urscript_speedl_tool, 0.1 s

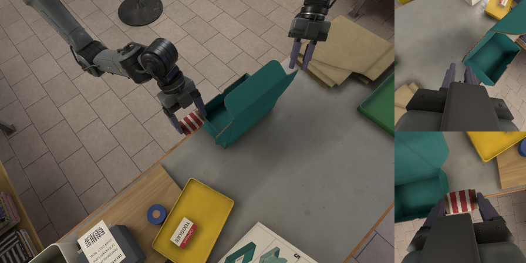R -57 607 307, 28 90 -34, -78 0 -63, 77. L 266 568 460, -18 71 -68, -97 -3 23, 24. Base. Camera 722, -6 91 41, 100 6 0

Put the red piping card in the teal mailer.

speedl(in_tool([-0.001, -0.220, 0.001, 0.00, 0.00, 0.00]), a=5) # right
rq_move(51) # right
speedl(in_tool([0.000, 0.000, 0.000, 0.00, 0.00, 0.00]), a=5) # left
rq_move(189) # left
set_base([0.000, 0.000, 0.00])
